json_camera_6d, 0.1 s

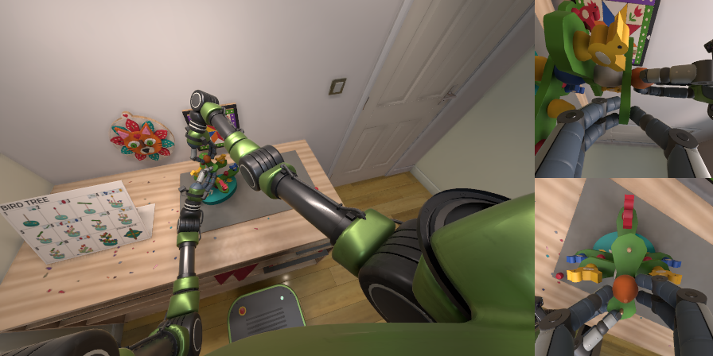R -266 -87 778, 0 60 80, 65 -61 45, 26, tips 0 -21 144, 12 22 146, -12 21 146. L -244 -28 772, 30 -77 57, 0 -59 -80, 7, tips 0 14 145, 12 -10 147, -12 -11 146. Base. Camera 842, 0 -60 -80
{"right": {"position": [-0.266, -0.087, 0.778], "rotation": [-0.761, -0.519, 0.389, 0.648, -0.611, 0.454], "gripper": 0.026, "thumb": [0.000, -0.021, 0.144], "index": [0.012, 0.022, 0.146], "middle": [-0.012, 0.021, 0.146]}, "left": {"position": [-0.244, -0.028, 0.772], "rotation": [-0.954, -0.241, 0.179, -0.001, -0.594, -0.805], "gripper": 0.007, "thumb": [0.000, 0.014, 0.145], "index": [0.012, -0.010, 0.147], "middle": [-0.012, -0.011, 0.146]}, "base": [0.000, 0.000, 0.000]}

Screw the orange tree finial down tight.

{"right": {"position": [-0.266, -0.088, 0.779], "rotation": [-0.756, -0.524, 0.393, 0.655, -0.599, 0.461], "gripper": 0.029, "thumb": [0.000, -0.024, 0.145], "index": [0.012, 0.024, 0.147], "middle": [-0.012, 0.018, 0.147]}, "left": {"position": [-0.244, -0.026, 0.774], "rotation": [-0.954, -0.239, 0.179, 0.002, -0.604, -0.797], "gripper": 0.000, "thumb": [0.000, -0.019, 0.125], "index": [0.012, 0.016, 0.133], "middle": [-0.012, 0.014, 0.133]}, "base": [0.000, 0.000, 0.000]}
